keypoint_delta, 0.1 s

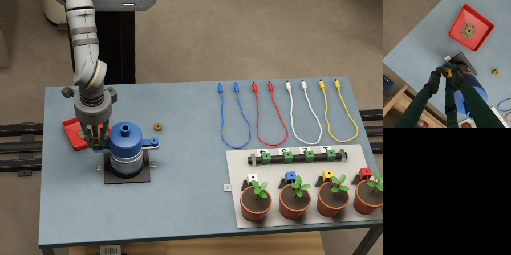R -172 1486 1010, 0 100 0, -19 0 98, 26. Camera 1634, 6 81 58, 100 -7 0

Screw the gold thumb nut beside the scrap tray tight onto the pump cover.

R501500500497500507501500491
